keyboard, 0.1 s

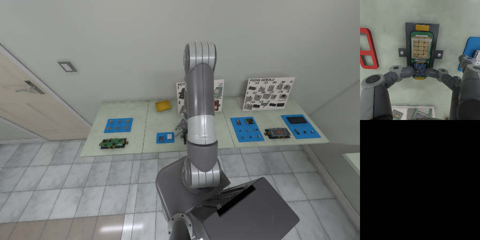R 65 875 499, 2 100 0, -100 2 -6, 25, tips 0 -26 158, 30 98 175, 0 23 160, -30 98 174. Base. Head -28 55. Camera 917, 0 82 57, 100 0 0

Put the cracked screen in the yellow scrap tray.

> x15 index 0 -2 0
